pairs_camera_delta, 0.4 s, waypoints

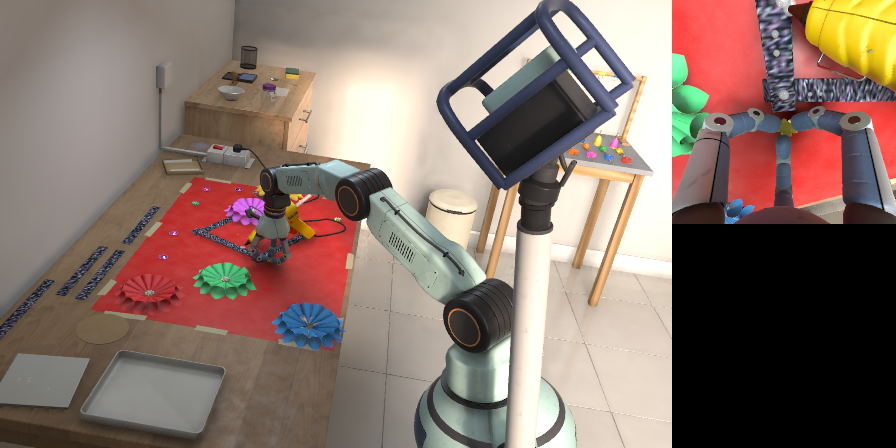R -187 102 1868, -14 87 47, 91 -8 42, 17, tips 0 -13 132, 15 9 132, -17 9 132. Base. Camera 1722, 13 -88 -45

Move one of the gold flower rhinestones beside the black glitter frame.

position x=+2 y=+10 z=+4 rotation rx=+0.0 ry=-2.5 rz=-1.2 grip=-4 thumb thumb_x=+0 thumb_y=+1 thumb_z=-1 index index_x=-2 index_y=+0 index_z=-2 middle middle_x=+2 middle_y=-1 middle_z=-1 | base forward=+0 left=+0 turn_left=+0.0
